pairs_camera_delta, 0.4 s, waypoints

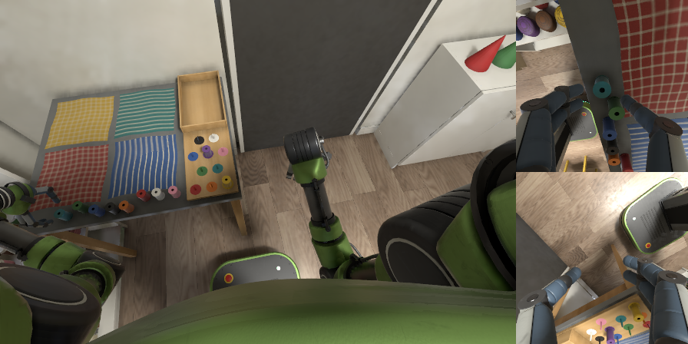R 127 -21 761, 0 44 90, -33 85 -41, 60, tips 0 -39 145, 12 38 146, -12 38 146. L -678 126 750, 0 44 90, 10 -89 44, 52, tips 0 35 146, 12 -34 146, -12 -34 146. Base. Camera 808, 0 -44 -90

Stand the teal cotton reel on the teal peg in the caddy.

R: position x=+0 y=+0 z=+0 rotation rx=+0.0 ry=-0.1 rz=+0.0 grip=+1 thumb thumb_x=+0 thumb_y=-1 thumb_z=+0 index index_x=+0 index_y=+1 index_z=+0 middle middle_x=+0 middle_y=+1 middle_z=+0 | L: position x=+1 y=+18 z=+39 rotation rx=+0.0 ry=-0.2 rz=-0.5 grip=-1 thumb thumb_x=+0 thumb_y=+0 thumb_z=+0 index index_x=+0 index_y=+0 index_z=+0 middle middle_x=+0 middle_y=+0 middle_z=+0 | base forward=+0 left=+0 turn_left=+0.0
